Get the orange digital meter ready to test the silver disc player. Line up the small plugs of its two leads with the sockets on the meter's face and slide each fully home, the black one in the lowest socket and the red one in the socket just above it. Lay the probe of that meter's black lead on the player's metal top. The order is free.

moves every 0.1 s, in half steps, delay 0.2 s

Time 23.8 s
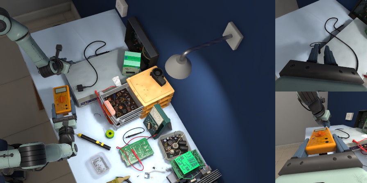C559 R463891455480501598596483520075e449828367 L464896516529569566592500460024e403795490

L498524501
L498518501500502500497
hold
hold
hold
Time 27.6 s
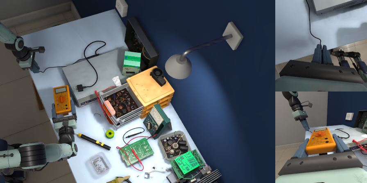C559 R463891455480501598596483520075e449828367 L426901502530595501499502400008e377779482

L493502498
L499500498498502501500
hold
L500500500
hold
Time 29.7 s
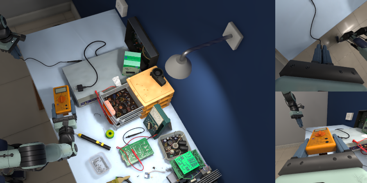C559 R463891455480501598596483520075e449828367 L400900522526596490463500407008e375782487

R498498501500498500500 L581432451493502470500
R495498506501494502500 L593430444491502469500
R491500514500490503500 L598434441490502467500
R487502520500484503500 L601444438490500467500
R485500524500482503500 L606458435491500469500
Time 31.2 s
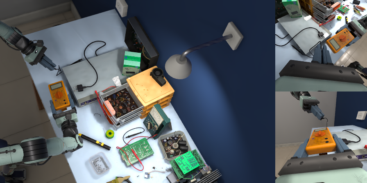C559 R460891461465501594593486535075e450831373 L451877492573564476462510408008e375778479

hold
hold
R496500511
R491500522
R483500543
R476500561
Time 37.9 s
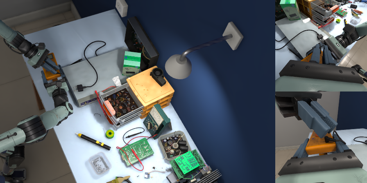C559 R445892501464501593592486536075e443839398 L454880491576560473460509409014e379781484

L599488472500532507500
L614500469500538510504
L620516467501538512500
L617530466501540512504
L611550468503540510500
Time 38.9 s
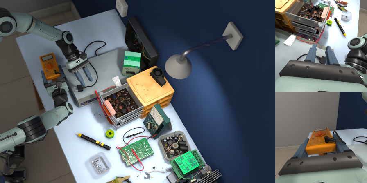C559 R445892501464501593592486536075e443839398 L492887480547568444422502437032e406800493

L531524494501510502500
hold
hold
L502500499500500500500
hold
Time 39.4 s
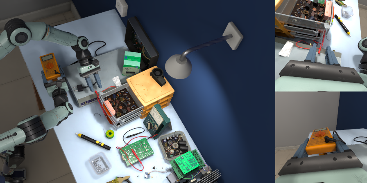C559 R445892501464501593592486536075e443839398 L501894478538569439415500447032e419814493

L500498500
hold
L500500500500500500497
L500506500
L503514500500500500494
L503524500
L503530500
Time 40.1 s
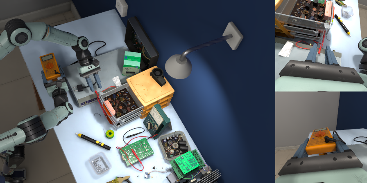C559 R445892501464501593592486536075e443839398 L501894478538569439415500447023e419814493

L500532500
L500528500
L500522500
L500514500502500499497
hold
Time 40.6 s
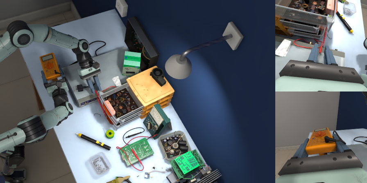C559 R445892501464501593592486536075e443839398 L501900478538569439415500447023e420817493

hold
hold
L500500500
L500500500500500500480
hold
hold
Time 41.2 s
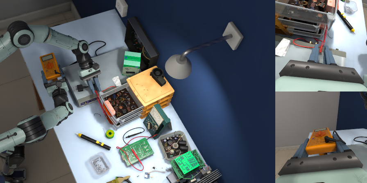C559 R445892501464501593592486536075e443839398 L502901478538569439415501447020e420818493

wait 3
L500492500
L500480500
L500460500
L500444500
L500432500
L498428501
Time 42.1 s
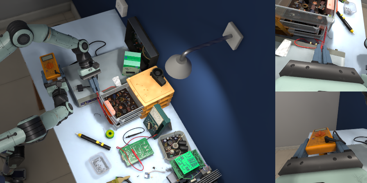C559 R445892501464501593592486536075e443839398 L502899478538569439415501447007e420816493

L490428503500498500500
L478434507499494498500
L454444515500488497500
L433454521499482496500
L418462527501478494500
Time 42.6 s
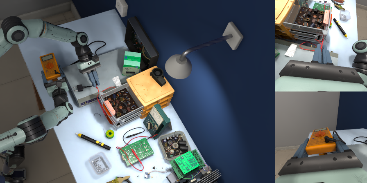C559 R445892501464501593592486536075e443839398 L500885478539570440416501446007e415808491

L411466528501474494500
L409468529501474494500
L407470530501474494500
L406476531501474492500
L406486531501474492500
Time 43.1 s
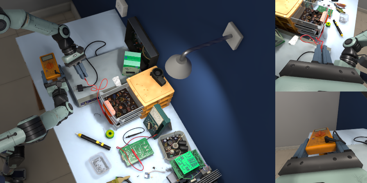C559 R445892501463501593592486536075e443839398 L485876483551568447425504434007e399793491

L403498531501472492500
L403506531501472494500
L404512533501474494500
L410514530501476494500
L427512526501480494500
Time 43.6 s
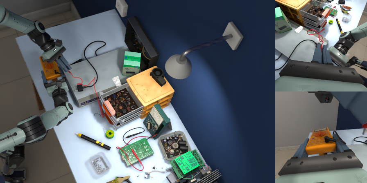C559 R445892501463501593592486536075e443839398 L466874490564565458440509421007e383783486

L446508518500486497500
L468504511500492497500
L485502504500496500500
hold
hold
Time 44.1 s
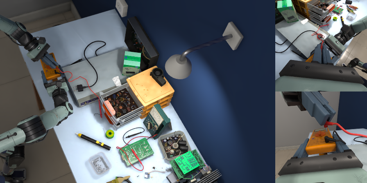C559 R445892501464501593592486536075e443839398 L451876495571563468451511414007e377779482

hold
L500504500499498498500
L501510502499496498500
L501518502496492495500
L504524502496490495500
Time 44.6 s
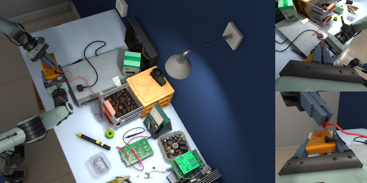C559 R445892501464501593592486536075e443839398 L451876495571563468452511413007e376779482

L504528502496490495500
L502528503499492496500
L502526503
L501524502
L502522503
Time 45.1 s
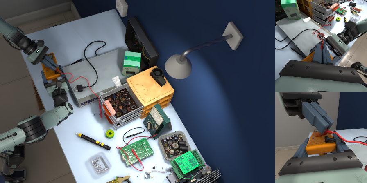C559 R445892501464501593592486536075e443839398 L451881495575560471457510410007e379781485

L501524502
L500524503
L500526503
L499530506
L499530506
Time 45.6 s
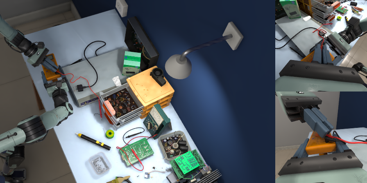C559 R445894501464502593592487536075e443840398 L452885495576559471458511410007e382784488

L499530506
L498528507
hold
hold
hold
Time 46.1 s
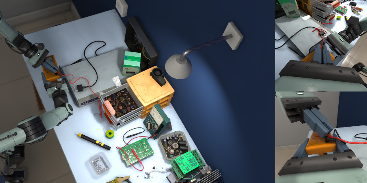C559 R445896501464503593592488537075e443841398 L452887495576558470457511410007e383786490

L499514506
L499504506
L500492503
L498484501
L500480500
L499480498
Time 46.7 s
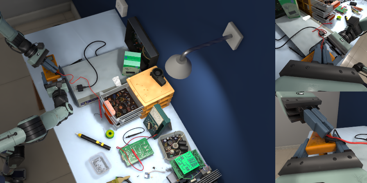C559 R444895501463503593592488537075e443840398 L452886496576558471457511410007e383785489

L499486498
hold
hold
hold
L500496500497500500510
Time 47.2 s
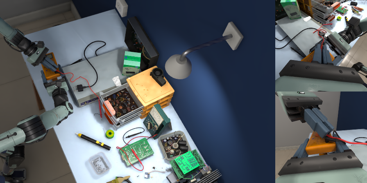C559 R444891501463500593592486537075e443839398 L452883495575560472458511410007e380783487

L500496500497500500507
L500498500
hold
hold
hold
L499492498
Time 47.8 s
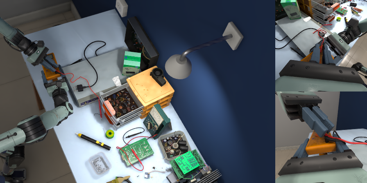C559 R445892501464501593592486536075e443839398 L452883495575559471458510410014e380783487

L497482500
L498466504501498502500
L502460509500494503500
L515464526496484508500
L527480542491476512503
L540496560488468517500
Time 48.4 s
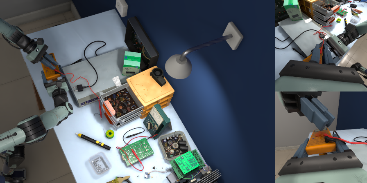C559 R445892501464501593592486536075e443839398 L452878496575560473460510409014e378780484

L547508572487462520504
L551512577486458521500
L550514580487458520500
L550520575487458520500
L546528573487458520503
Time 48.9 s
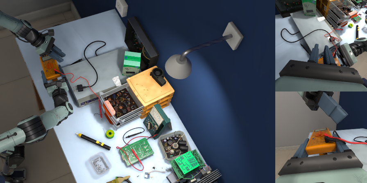C559 R445892501464501593592486536075e443839398 L460877509572567485482498402020e379781484

L542542566486456521500
L536554561486456521500
L533566553486456521500
L527572549486458521504
L527574545487458520500
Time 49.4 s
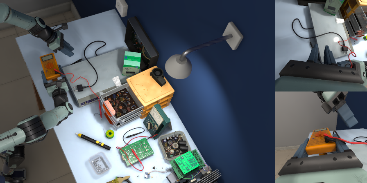C559 R445892501464501593592486536075e443839398 L469885523564577498512488401023e388787490

L525570543487460520500
L521558537490466517500
L515542526494476512500
L508524514498486507500
hold
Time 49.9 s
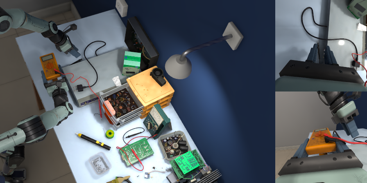C559 R445892501464501593592486536075e443839398 L474899532552585507540483410027e402796492

hold
hold
hold
L500504500498498501497
L500510497497496500500
L499520496497494500494
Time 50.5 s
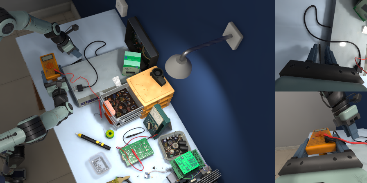C559 R445892501464501593592486536075e443839398 L475901533550586509544484412027e405798492

L500530493497492500493
L500536493498492501500
L502540493
L504538495
L502534496500498500500
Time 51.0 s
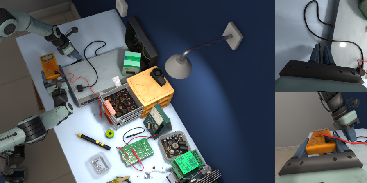C559 R445892501464501593592486536075e443839398 L475906532549586510548482414017e406800493

L500528497
L500518497
L500512497
hold
hold
